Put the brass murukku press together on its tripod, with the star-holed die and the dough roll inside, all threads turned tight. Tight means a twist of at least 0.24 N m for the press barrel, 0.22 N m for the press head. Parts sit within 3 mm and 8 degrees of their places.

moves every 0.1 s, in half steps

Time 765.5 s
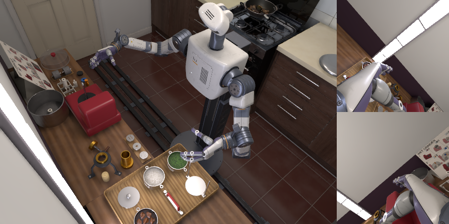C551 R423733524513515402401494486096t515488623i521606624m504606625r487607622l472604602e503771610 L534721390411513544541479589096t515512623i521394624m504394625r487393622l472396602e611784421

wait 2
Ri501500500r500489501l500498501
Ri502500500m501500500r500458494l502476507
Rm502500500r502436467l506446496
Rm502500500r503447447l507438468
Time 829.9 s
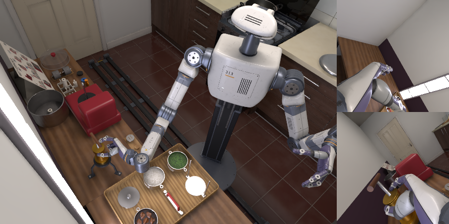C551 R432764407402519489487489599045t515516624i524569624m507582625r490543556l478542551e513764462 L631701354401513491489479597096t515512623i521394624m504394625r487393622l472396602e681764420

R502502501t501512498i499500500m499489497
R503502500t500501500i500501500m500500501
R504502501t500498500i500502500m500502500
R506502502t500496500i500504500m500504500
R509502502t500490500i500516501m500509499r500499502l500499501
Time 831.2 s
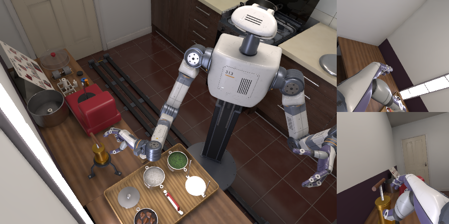C551 R445754409416554492461450577067t515506624i524588625m506587625r490541565l478540558e516768469 L631701354401513491489479597096t515512623i521394624m504394625r487393622l472396602e681764420

R482450501558466461500r500499501l500499501e493498502
R466452501556462460500e482492497
R460456499553458460500e465484496
R454458500550454458500e447474497
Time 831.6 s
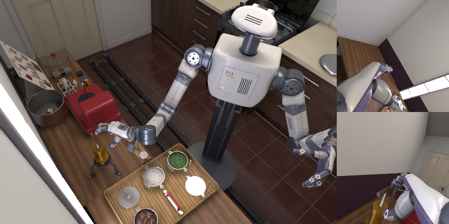C551 R439745409437577497428443540067t515506624i524588625m506587625r490540566l478539559e512766469 L631701354401513491489479597096t515512623i521394624m504394625r487393622l472396602e681764420

R453464499545454459500e441466495
R453478499535458464500
R455492496524466473500
R466500479512480484500
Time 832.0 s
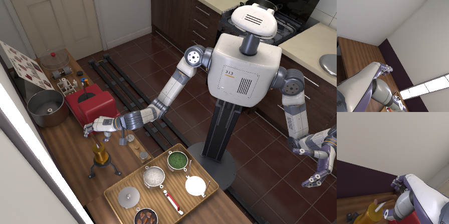C551 R432742409456590502411456508067t515506624i524588625m506587625r490540566l478539559e501760467 L631701354401513491489479597096t515512623i521394624m504394625r487393622l472396602e681764421

R476500459
R473502454
R463502463
R451500482t502502500
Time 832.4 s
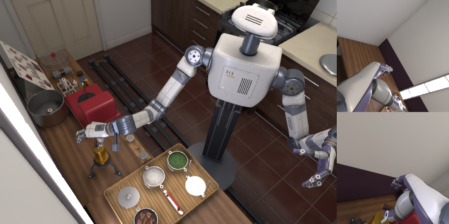C551 R424742400458591502409458504069t514504624i524588625m506587625r490540566l478539559e499755461 L632701354401513491489479597096t515512623i521394624m504394625r487393622l472396602e681764421

R444500500500500500500
R447500522t502504501
R458500538t501505501
R476500550t500506501
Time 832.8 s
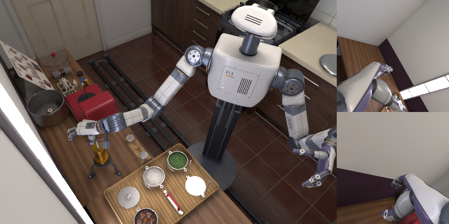C551 R415742405458591502409458504068t517505625i524588625m506587625r490540566l478539559e495753463 L631701354401513491489479597096t515512623i521394624m504394625r487393622l472396602e681764421

R494500556t499505500
R514502554t498504500e500522546
R530502546t496502499
R545502530t495499499
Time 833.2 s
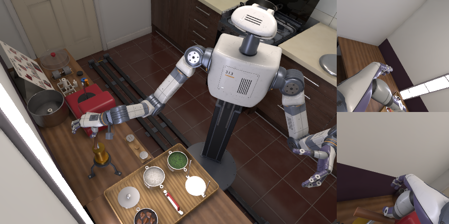C551 R418742415458591502409458505060t517512625i524588625m506587625r490540566l478539559e495757471 L631701354401513491489479597096t515512623i521394624m504394625r487393622l472396602e681764420

R553502513t495497499
R555502492t496494500
R549504472t498493500
R536502457t499492500
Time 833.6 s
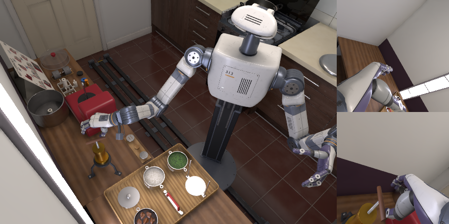C551 R428743413458591502409458504063t512509624i524588625m506587625r490540566l478539559e499760471 L631701354401513491489479597096t515512623i521394624m504394625r487393622l472396602e681764420

R520502447t501493500
R499500446t502495500
R482500448t503497500
R463500459t504499500
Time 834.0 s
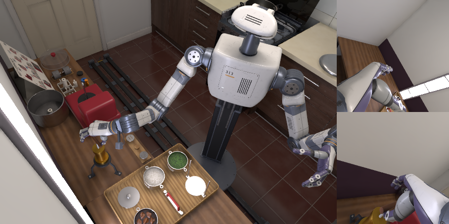C551 R428743403458591502409458504070t511503624i524588625m506587625r490540566l478539559e500757463 L631701354401513491489479597096t515512623i521394624m504394625r487393622l472396602e681764420

R452500473t505501500
R444500494t505503501
R446500514e473486512
R454500533t503506501
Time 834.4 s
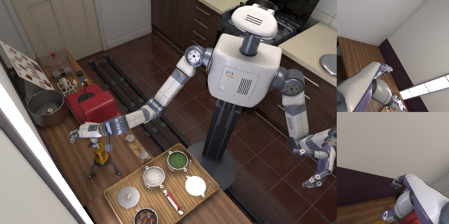C551 R417743402458591502409458504072t517501624i524588625m506587625r490540566l478539559e496753461 L632701354401513491489479597096t515512623i521394624m504394625r487393622l472396602e681764420

R467500546t501507500
R487500553t499507500
R506500555t497506500
R528502549t496504500
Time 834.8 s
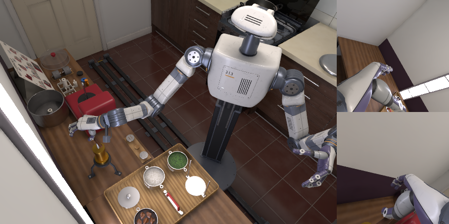C551 R415743412458591502409458505063t520510625i524588625m506587625r490540566l478539559e494755469 L631701354401513491489479597096t515512623i521394624m504394625r487393622l472396602e681764420

R541502539t495501500
R551504519t494498500
R554504502t495496500
R552504479t496494500
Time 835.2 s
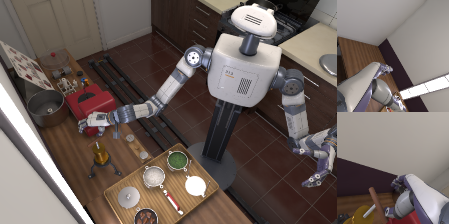C551 R425743415458591502409458504061t513511625i524588625m506587625r490540566l478539559e498760473 L631701354401513491489479597096t515512623i521394624m504394625r487393622l472396602e681764420

R541500463t498494499
R525500448t500493499e506490469
R509500446t502494499
R495502454
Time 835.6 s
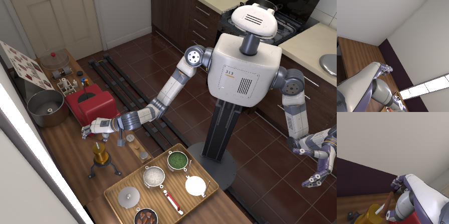C551 R430743406458591502409458504067t507506623i524588625m506587625r490540566l478539559e500758467 L631701354401513491489479597096t515512623i521394624m504394625r487393622l472396602e681764421

R490502464t506497501
R486500472t511499501
R485500473t515501502
Rt519503502
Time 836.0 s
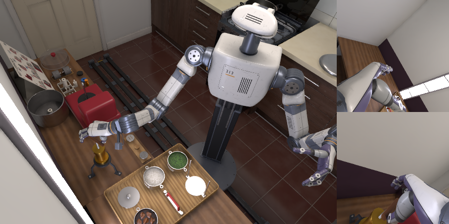C551 R428743403458591503409458503073t502500622i524588625m506587625r490540566l478539559e499756463 L632700355401512491489480597096t515512623i521394624m504394625r487393622l472396602e681764421

R491504485t522505502
Rt524508502
Rt526509502
Rt527511501
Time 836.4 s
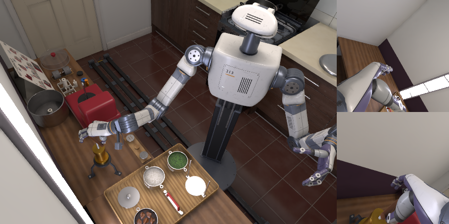C551 R427743403459591503409458503073t505499623i524588625m506587625r490540566l478539559e499756463 L632700355401512491489480597096t515512623i521394624m504394625r487393622l472396602e681764421

R502502501t529503501i500508500m500508500
R515498527t530503501
R524478534t527503501
R527444521t517504500
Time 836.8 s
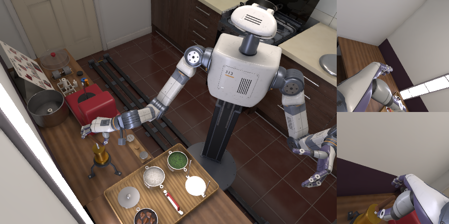C551 R431741408458591502409458503080t530500624i524595625m506595625r490540566l478539559e500758467 L631701354401513491489479597096t515512623i521394624m504394625r487393622l472396602e681764421

R538422507t510503500
R558424500t495499500e507484455
R571440497t486496500e537496443
R571454497t484496500e554502440
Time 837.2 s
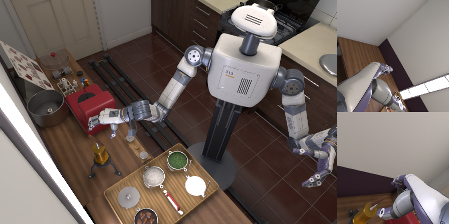C551 R443726408458591501409458504081t526500624i524595625m506595625r490540566l478539559e502756458 L631701354401513491489479597096t515512623i521394624m504394625r487393622l472396602e681764420

R552472498t486498500e541500461
R526486500
hold
Rt498500500
